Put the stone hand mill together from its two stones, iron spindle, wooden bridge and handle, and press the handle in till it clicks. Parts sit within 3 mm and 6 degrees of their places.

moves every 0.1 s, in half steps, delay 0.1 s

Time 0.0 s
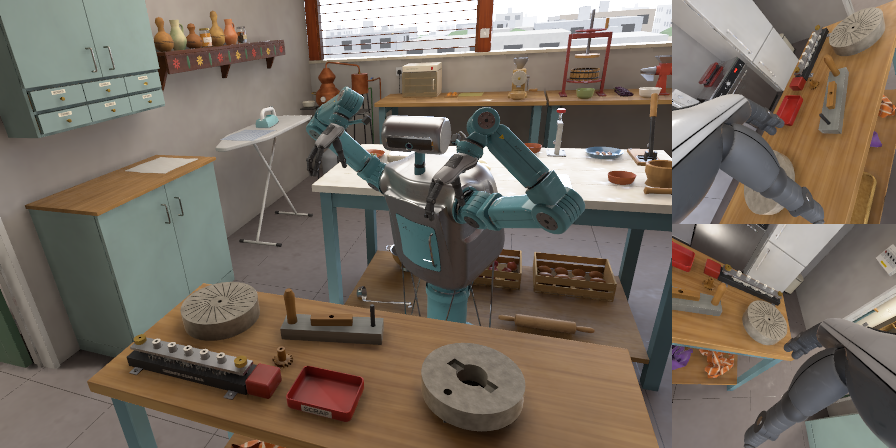C524 R488600594500600500417500444096t515488623i521606624m504606625e481582670 L561607512500600500583500556096t515512623i521394624m504394625e628610504

hold
R501494502 L501494502
R504482503e491500487 L504482503e488492495
R505466502e487494480 L504468503498500501500e484482493
R504454503498500501500e492482482 L503456501e486470496
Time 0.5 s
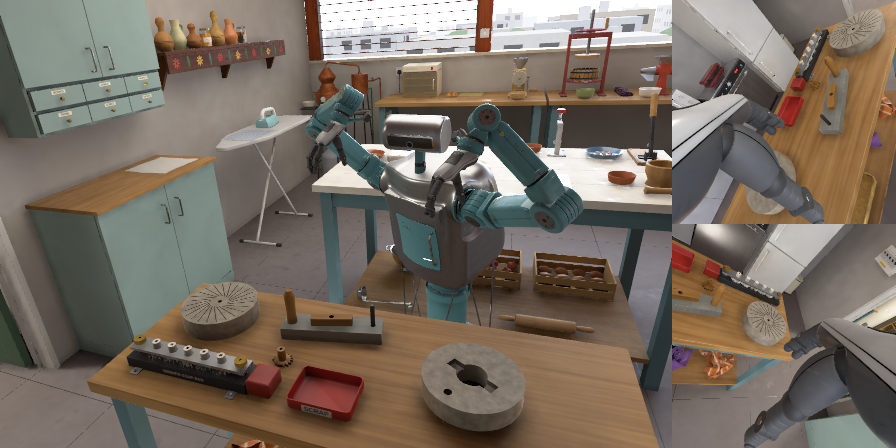C524 R488598595500600500417500444096t515488623i521606624m504606625e481582669 L561604512500600500583500556096t515512623i521394624m504394625e626609504

R504446503e499476482 L504446503e484460500
R500446500e504472482 L501444502500500500500e489454504
R499454498e505470488 L499452498e496456505
R500456500e507470492 L500456500e501458506
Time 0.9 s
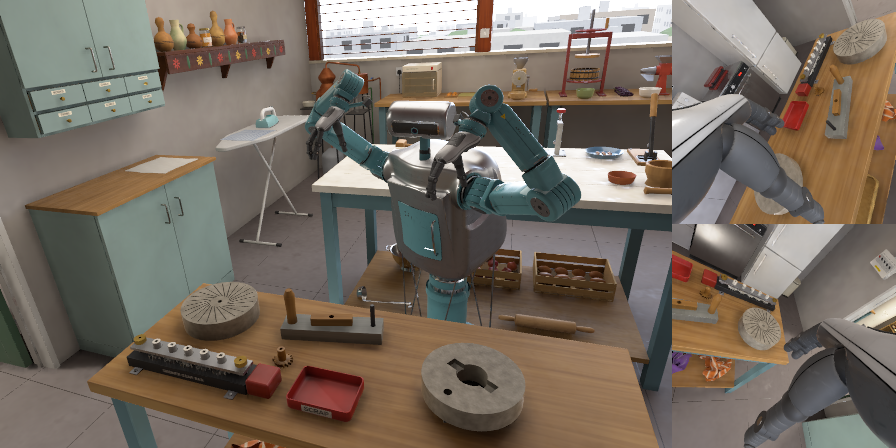C524 R488586595500600499417499444096t515488623i521606624m504606625e480577665 L562593512499600500583501556096t515512623i521394624m504394625e624601503

R500462500e505472493 L500462500e501462506
R497462499e505472493 L499462498e500462504
R499458498e506470490 L497458499e500458504
R499456498e506470490 L498456501e499456507
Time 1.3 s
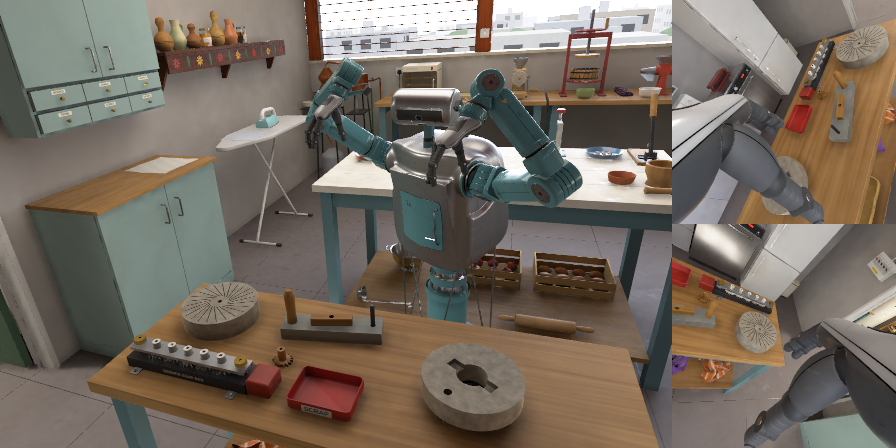C524 R488576595500600499417499444096t515488623i521606624m504606625e482569663 L562583512499600500583501556096t515512623i521394624m504394625e624590505

R497462499e507472492 L497460499e500460504
R496472497502500499500e505474497 L495470496502500499500e503466505
R495486496e503482501 Le506478503
R496496497
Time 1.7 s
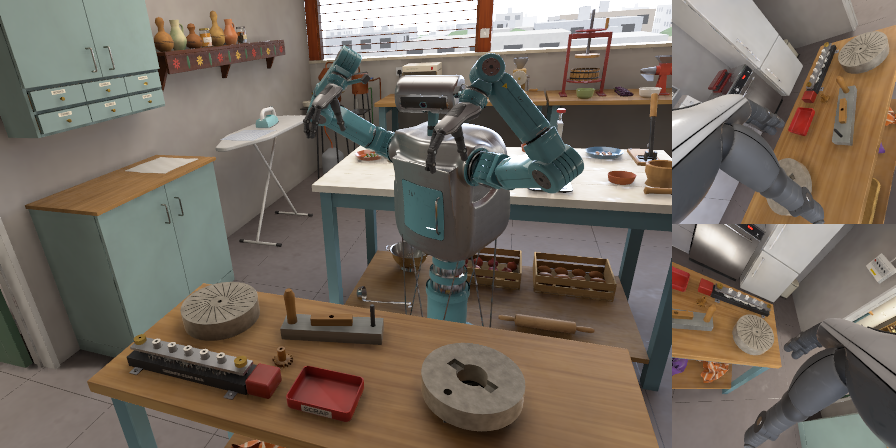C524 R488570595500600500417500444096t515488623i521606624m504606625e483564662 L561576512500600501583500556096t515512623i521394624m504394625e624583506

L499500498
hold
hold
hold
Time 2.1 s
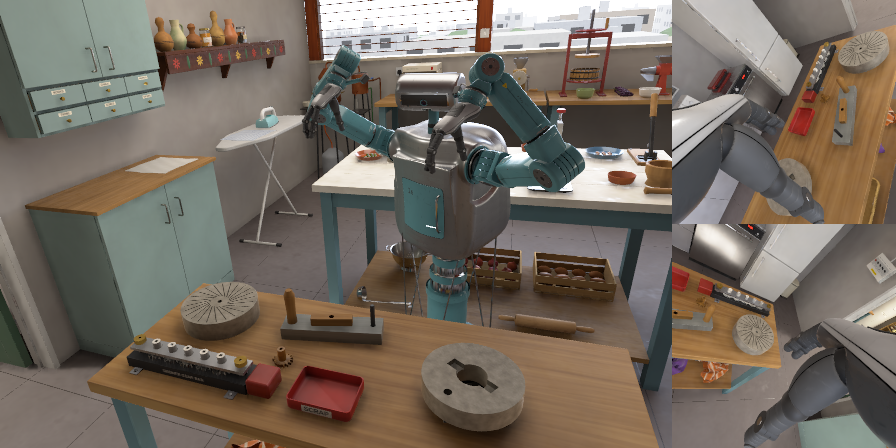C524 R487570594500600500417500444096t515488623i521606624m504606625e483564662 L561577511500600501583500556096t515512623i521394624m504394625e624583506

R503508501500496500500t500505501i500495501m500494500 L496506505500506500500t500495501i500505501m500506500
R504518500500492500500t500511501i500489501m500489500e493504513 L490516510500512500500t500490501i500510501m500510500
R506532499500486500500t500511501i500488501m500488500e489508526 L484530516500522500500t500490503i500507502m500505500e518510499
R509544500500480500500t500513500i500489500m500488500e486512533 L479538520500530500500t500498500i500501500e521516500
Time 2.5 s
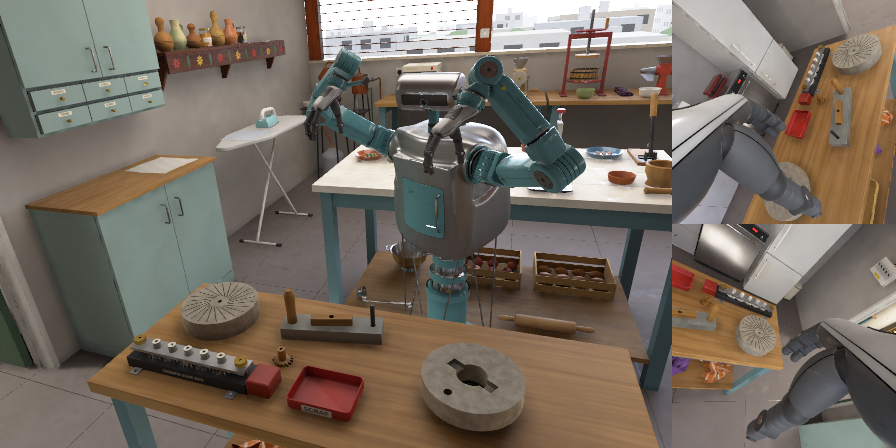C524 R488573594500600500420500440086t515496624i521597626m504598625e482565663 L559579513500600500586500551088t515505624i521402626m504401625e625584506

R511558499500474500500t500512500i500489500m500488500e484518541 L476544522500536500500t500499500i500501500m500501500
R511566499500470500500t500512500i500489500m500488500e486516544 L471548523500538500500t500486501i500509501m500506500
R511568499499470498500t500512500i500489500m500488500e482528537 L472550524500538500500t500500499i500500499m500502500
R513566499499470498500t500511500i500489500m500488500 L473550526500538500500t500496500i500502500m500502500
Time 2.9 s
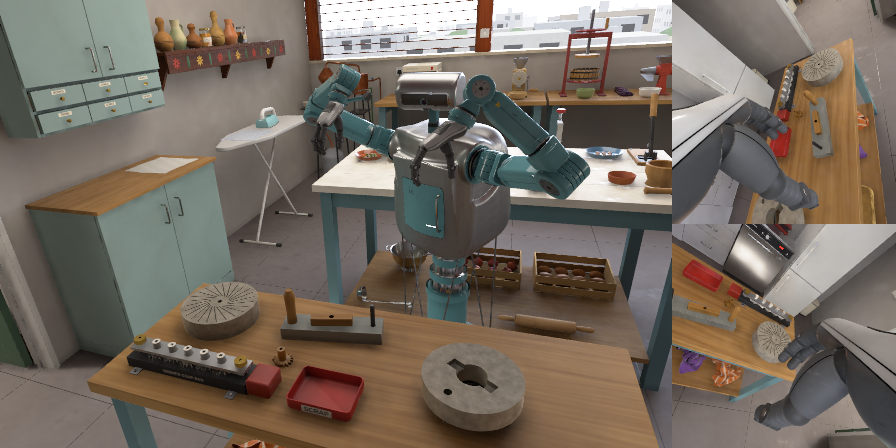C524 R491587594500600500435500424054t515512625i521581626m504581625e478569673 L553590518500600500597500523075t515496626i521407626m504405625e628589505

R512566498500470500500t500510500i500488500m500488500 L472550524501538502500t500506499i500497499m500499500
R511566499500470500500t500509500i500494500m500495500 L472550524501538502500
R513568499500470500500t500502500i500495500m500496500 L472550524500538500500
R513568499499470498500t500503500 L472548524500538500500
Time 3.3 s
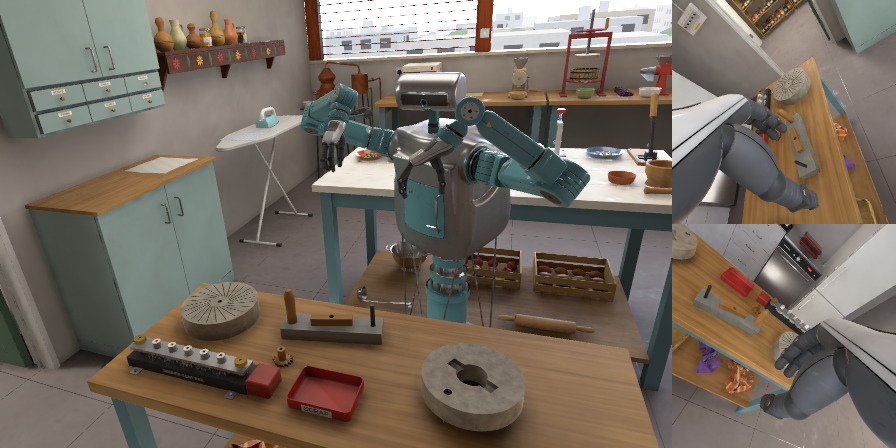C524 R494602594499600500453500412033t515523625i521571626m504571625e473579677 L547601524500600500600500495082t515501625i521405626m504404625e628594504

R511566499499470498500t500504499i500494499m500497499 L472550524500538500500
R511566499500470500500t500502500i500499500m500499500 L472550524502538499500
R512568498500470500500i500501500 L472550524502538499500
R512568498502470499500 L472548524500538500500
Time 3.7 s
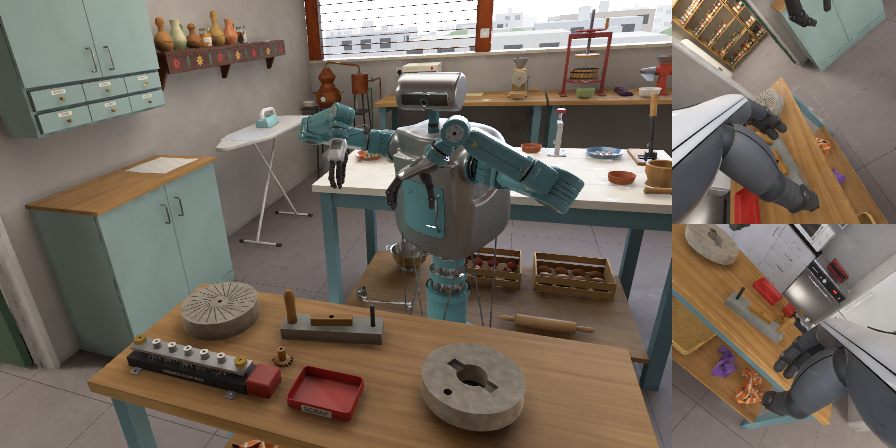C524 R496616593500600500474500403029t515525624i521568625m504569625e471590680 L541612529501600500594499467082t515502625i521404625m504404625e624597503

R512568500500470500500 L472548524500538500500
R512568500500470500500 L472550524500538500500
R513568499500470500500 L472550527501538502500
R512566498500470500500 L473550526501538502500
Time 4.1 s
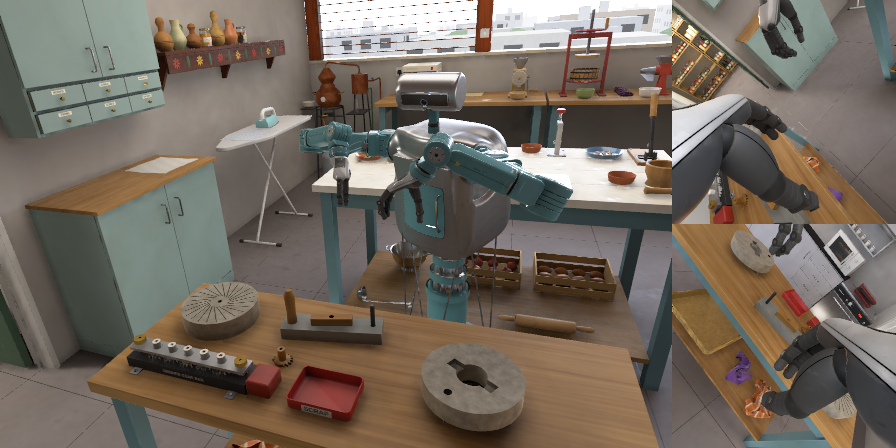C524 R498629593499600500494500400029t515524625i521569625m504569625e470598681 L536621534501600500583499445082t515502625i521404625m504404625e618601502

R511560499499474498500 L474546523500536500500
R509550500499478498500 L475542521500532500500
R506536499500484500500 L482532517500524500500
R504524500500488500500 L488522511500516500500
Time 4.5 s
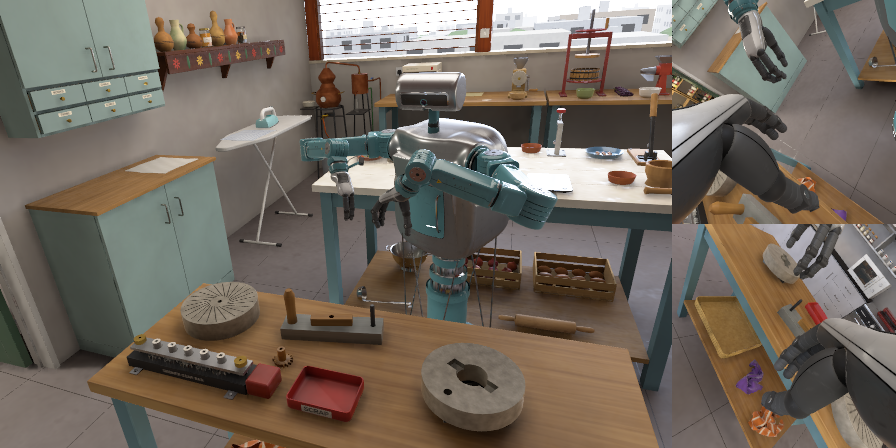C524 R501641593500600500512500401029t515524625i521569625m504569625e469606683 L530630538500600500567500426082t515502625i521404625m504404625e610605502

R504512498 L496510505
L498504501500502500500
R500500500 L500500500
hold
hold
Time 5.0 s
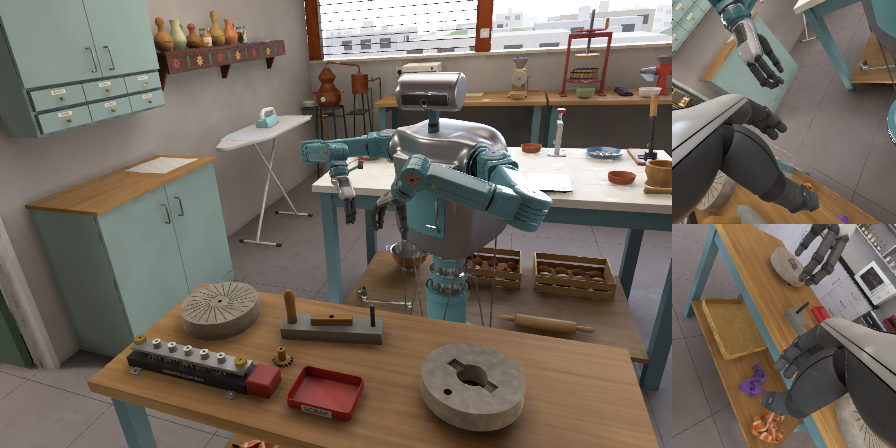C524 R501643593500600500516500401029t515524625i521569625m504569625e470608683 L529632539500600500563500422082t515502625i521404625m504404625e607607502

B506503505
B515510515
B526517526
B535523535
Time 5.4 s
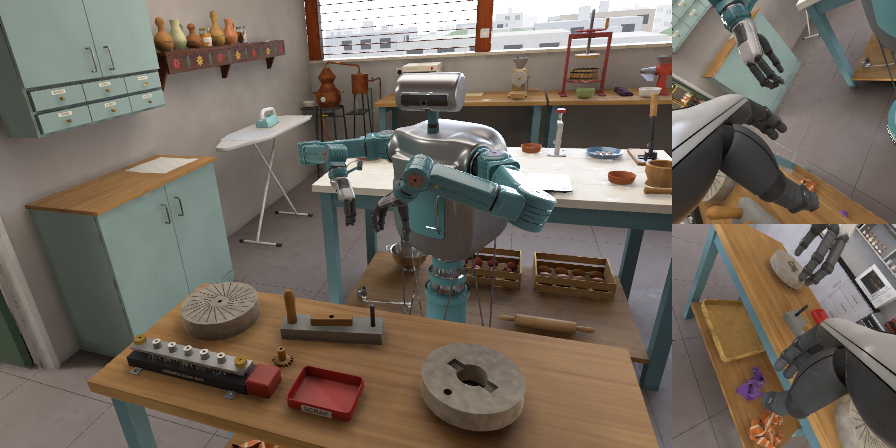C524 R500643583500600499520499402029t515524625i521569625m504569625e465608671 L531632530500600500566500425082t515502625i521404625m504404625e610607496

B542528542
B547532547
B551534551
B552536553
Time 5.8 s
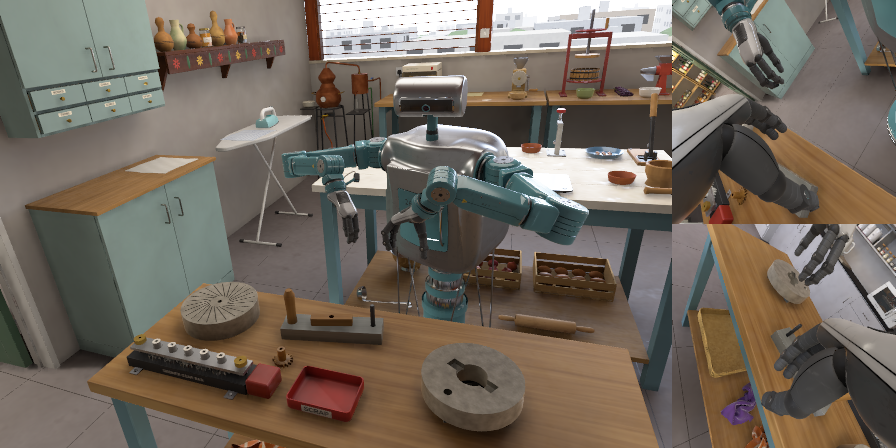C524 R500643552500600500531500405029t515524625i521569625m504569625e456608641 L537632503500600500575500434082t515502625i521404625m504404625e618607482

B551535552
B548533549
B543529543
B536524536
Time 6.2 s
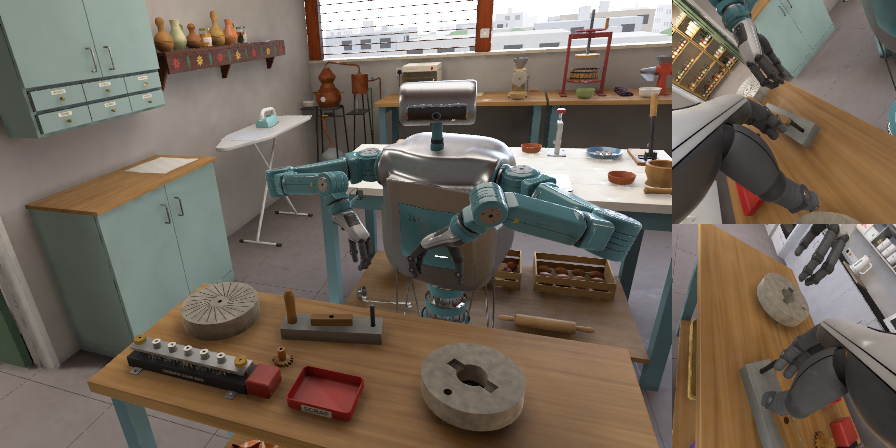C524 R506643512500600500546500411029t515524625i521569625m504569625e448608593 L550632470500600500584500446082t515502625i521404625m504404625e634607462

B527518528
B517511518
B507504508
hold
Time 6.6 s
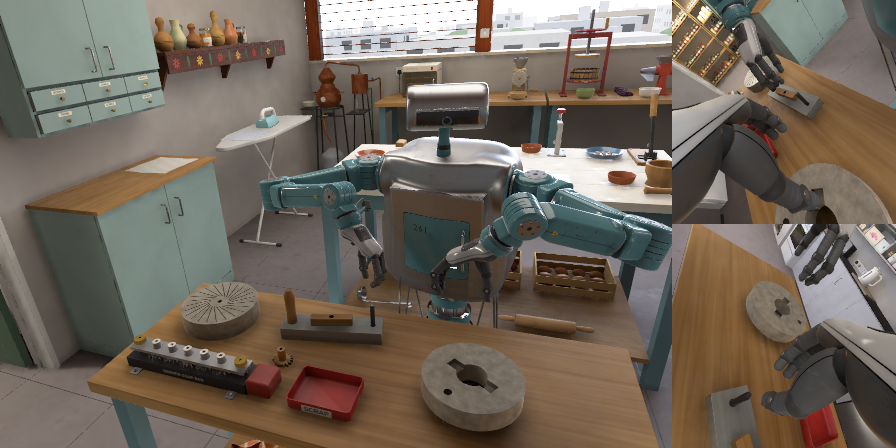C524 R511643494500600500552500415029t515524625i521569625m504569625e448608565 L558633455500600500588500453082t515502625i521404625m504404625e644607451

hold
hold
hold
hold
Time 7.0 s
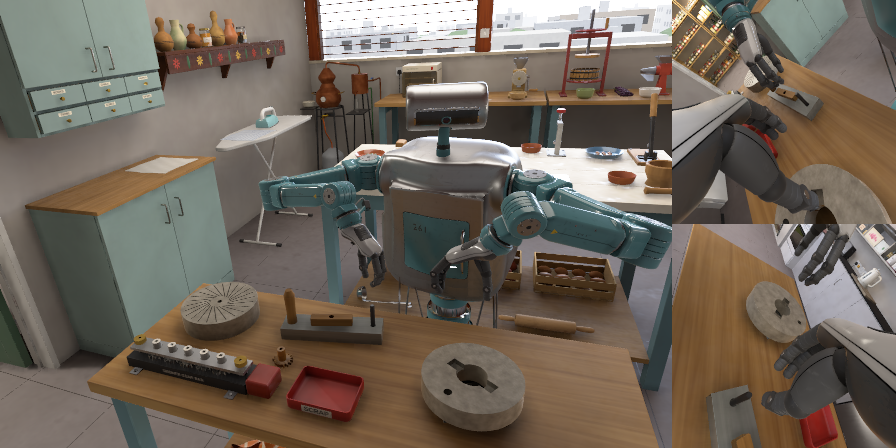C524 R511643494500600500552500415029t515524625i521569625m504569625e448608565 L558632456500600500588500453082t515502625i521404625m504404625e644607452

hold
R500512500
R499526498
R499542498
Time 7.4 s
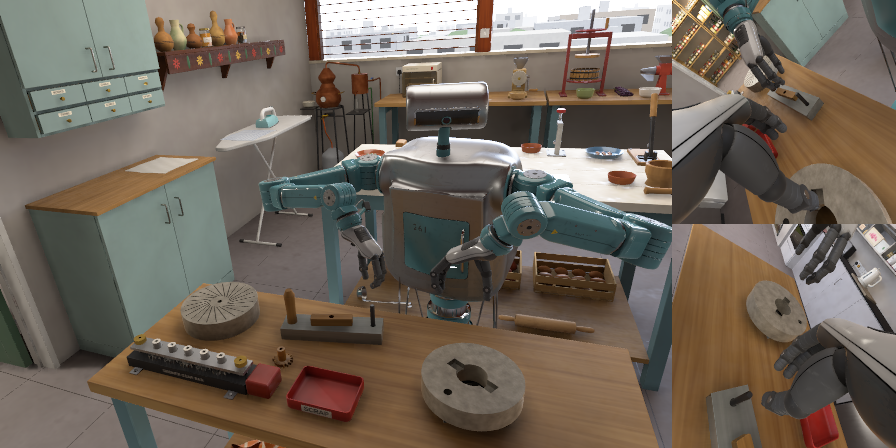C524 R511646494500600500552500415029t515524625i521569625m504569625e448610565 L558632456500600500588500453082t515502625i521404625m504404625e644607451

R497552499
R498546501
R500532500
R500516500
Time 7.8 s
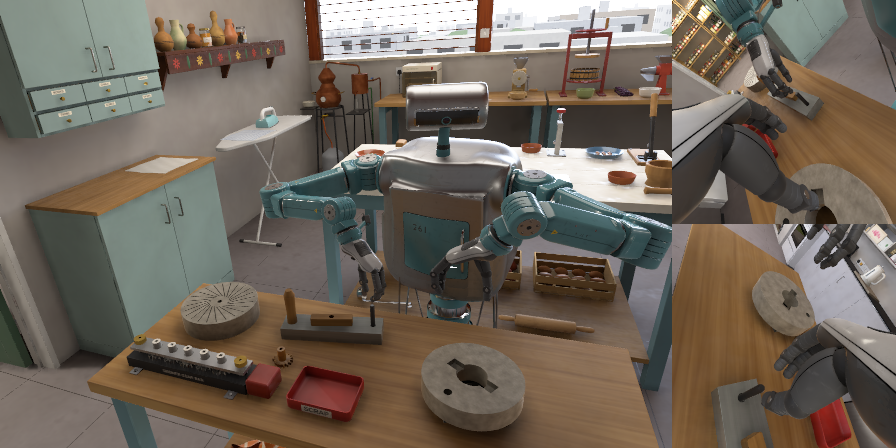C524 R511654494500600500552500415029t515524625i521569625m504569625e448614566 L558632456500600500588500453082t515502625i521404625m504404625e644607451

hold
R500500500
hold
R500502500
R500512500
R503522501
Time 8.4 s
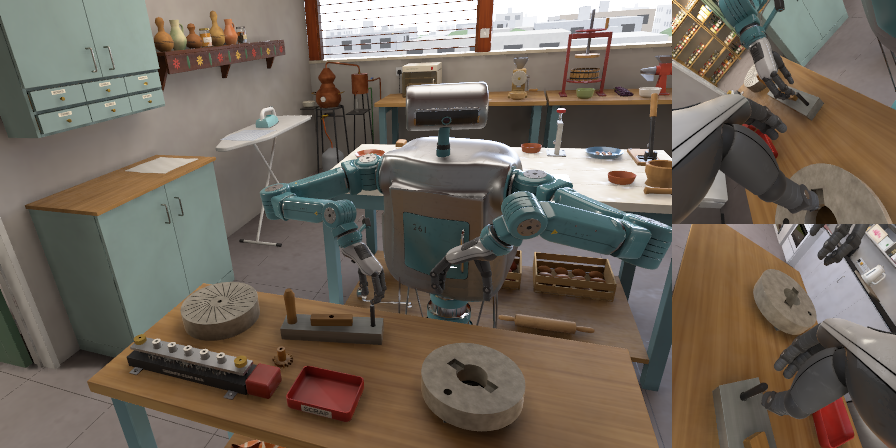C524 R511656494500600500552500415029t515524625i521569625m504569625e448615566 L558632456500600500588500453082t515502625i521404625m504404625e644607451

R503534501
R501542502
R500546500
R500544500
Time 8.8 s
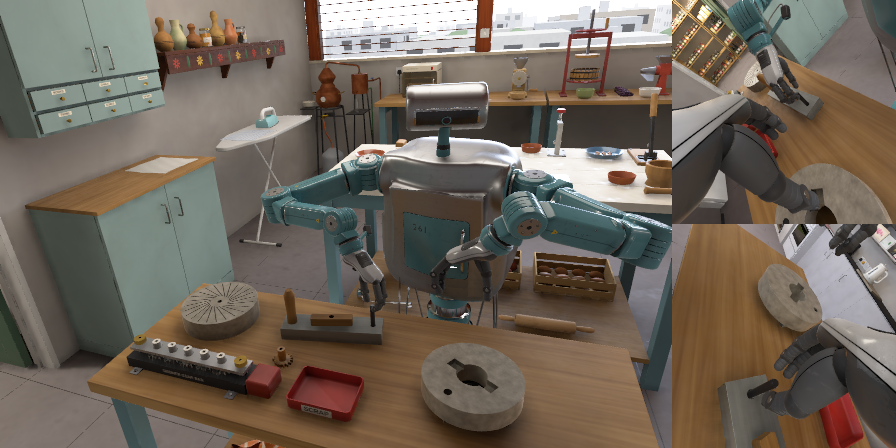C524 R511662494500600500553500415029t515524625i521569625m504569625e448619567 L558632456500600500588500453082t515502625i521404625m504404625e644607451

R501538502
R500528500500498500500
R498516501
hold
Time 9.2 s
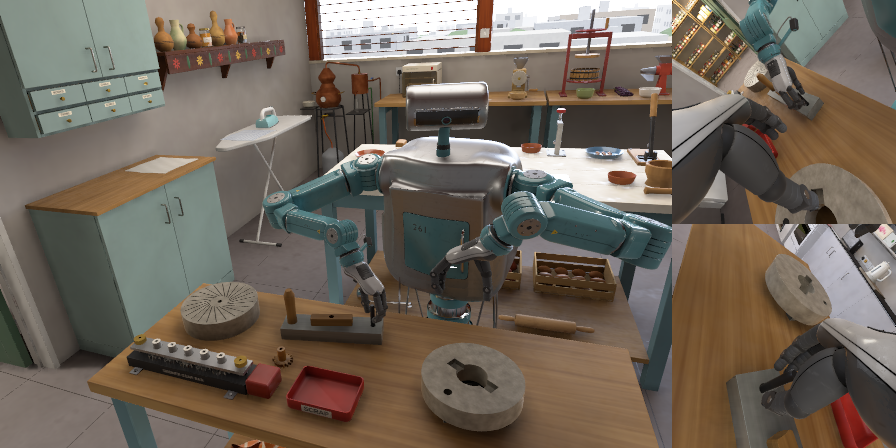C524 R511670494500600500553500415029t515524625i521569625m504569625e449623568 L558632456500600500588500453082t515502625i521404625m504404625e644607451

R500500500
Rt500503500i500497500m500497500
Rt500505500i500495500m500495500
Rt500505500i500495500m500495500
Rt500505500i500494500m500495500
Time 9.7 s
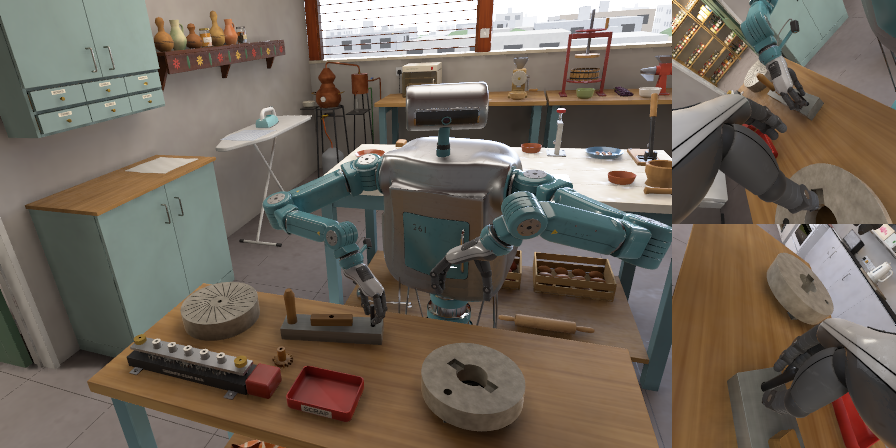C524 R511671494500600500553500415023t515528625i521565626m504566625e449623568 L558632456500600500588500453082t515502625i521404625m504404625e644607451

Rt500505500i500494500m500495500
Rt500505500i500494500m500495500
Rt500505500i500494500m500495500
Rt500505500i500494500m500495500
